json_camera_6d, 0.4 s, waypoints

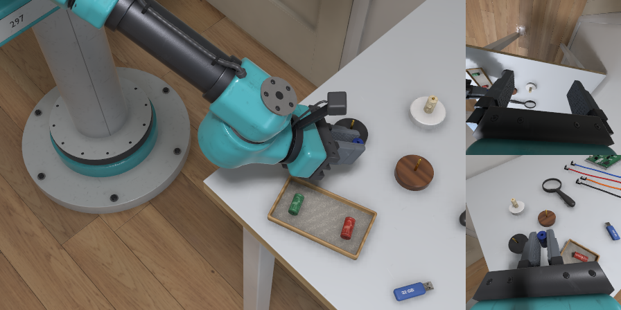R 169 -12 882, 88 10 46, 21 79 -57, 15. L 175 -369 922, 2 52 86, 71 -61 36, 94. Camera 860, -2 -52 -86
{"right": {"position": [0.169, -0.012, 0.882], "rotation": [0.422, -0.600, -0.679, 0.209, 0.794, -0.571], "gripper": 0.015}, "left": {"position": [0.175, -0.369, 0.922], "rotation": [-0.707, -0.599, 0.376, 0.707, -0.611, 0.356], "gripper": 0.094}}

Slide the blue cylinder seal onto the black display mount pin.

{"right": {"position": [0.175, -0.010, 0.904], "rotation": [0.282, -0.532, -0.798, 0.150, 0.846, -0.511], "gripper": 0.000}, "left": {"position": [0.175, -0.369, 0.922], "rotation": [-0.707, -0.599, 0.376, 0.707, -0.611, 0.356], "gripper": 0.094}}
